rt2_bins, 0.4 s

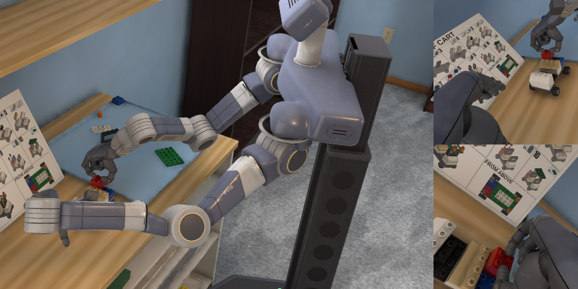R 555 40 83, 3 0 -100, 93 -36 3, 8, tips 18 31 107, 18 62 108, 7 45 63, -10 43 56, -22 42 51. L 583 337 170, -11 -34 -94, -50 83 -24, 96, tips 15 12 123, 21 -106 124, 4 -106 125, -13 -107 122, -28 -104 102. Base. Camera 258 1388 1098, -1 -85 -53, -99 -5 11

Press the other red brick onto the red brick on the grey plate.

0 129 128 127 123 131 133 255 128 128 128 128 128 128 128 128 128 128 128 128 128 128 128 128 128 128 128 128 128 0 128 128 128 128 128 128 128 128 128 128 128 128 128 128 128 128 128 128
